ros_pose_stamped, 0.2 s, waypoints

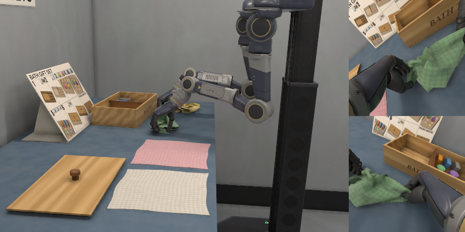R 466 -120 27, -1 37 -93, 100 1 0, 0, tips 15 40 125, 22 51 126, 4 49 125, -13 47 122, -28 49 109. L 449 64 15, 1 -7 -100, -100 -1 -1, 26, tips 15 -26 124, 21 -67 125, 4 -67 125, -13 -68 121, -27 -69 110. Base. Camera 261 1563 475, 9 -96 -26, -100 -10 2
right_pose: {position: {x: 0.4656, y: -0.1202, z: 0.0267}, orientation: {x: -0.690, y: -0.698, z: -0.133, w: 0.137}}
right_gripper: {position: 0.0000}
right_thumb: {thumb_x: 0.0154, thumb_y: 0.0402, thumb_z: 0.1248}
right_index: {index_x: 0.0217, index_y: 0.0508, index_z: 0.1258}
right_middle: {middle_x: 0.0045, middle_y: 0.0488, middle_z: 0.1246}
right_ring: {ring_x: -0.0128, ring_y: 0.0471, ring_z: 0.1218}
right_little: {little_x: -0.0277, little_y: 0.0488, little_z: 0.1093}
left_pose: {position: {x: 0.4493, y: 0.0637, z: 0.0154}, orientation: {x: 0.710, y: -0.703, z: 0.028, w: 0.019}}
left_gripper: {position: 0.0263}
left_thumb: {thumb_x: 0.0153, thumb_y: -0.0258, thumb_z: 0.1242}
left_index: {index_x: 0.0209, index_y: -0.0671, index_z: 0.1253}
left_middle: {middle_x: 0.0041, middle_y: -0.0672, middle_z: 0.1252}
left_ring: {ring_x: -0.0126, ring_y: -0.0681, ring_z: 0.1214}
left_little: {little_x: -0.0273, little_y: -0.0694, little_z: 0.1095}
base: {forward: 0.0000, left: 0.0000, turn_left: 0.000}

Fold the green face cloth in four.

right_pose: {position: {x: 0.4657, y: -0.1202, z: 0.0267}, orientation: {x: -0.690, y: -0.698, z: -0.133, w: 0.137}}
right_thumb: {thumb_x: 0.0203, thumb_y: 0.0764, thumb_z: 0.1055}
right_index: {index_x: 0.0184, index_y: 0.0281, index_z: 0.1155}
right_middle: {middle_x: 0.0049, middle_y: 0.0404, middle_z: 0.1207}
right_ring: {ring_x: -0.0128, ring_y: 0.0477, ring_z: 0.1215}
right_little: {little_x: -0.0275, little_y: 0.0493, little_z: 0.1093}
left_pose: {position: {x: 0.4491, y: 0.0638, z: 0.0149}, orientation: {x: 0.710, y: -0.703, z: 0.028, w: 0.019}}
left_gripper: {position: 0.0273}
left_thumb: {thumb_x: 0.0142, thumb_y: -0.0251, thumb_z: 0.1244}
left_index: {index_x: 0.0209, index_y: -0.0673, index_z: 0.1253}
left_middle: {middle_x: 0.0041, middle_y: -0.0674, middle_z: 0.1252}
left_ring: {ring_x: -0.0126, ring_y: -0.0683, ring_z: 0.1213}
left_little: {little_x: -0.0274, little_y: -0.0696, little_z: 0.1096}
base: {forward: 0.0000, left: -0.0002, turn_left: 0.000}
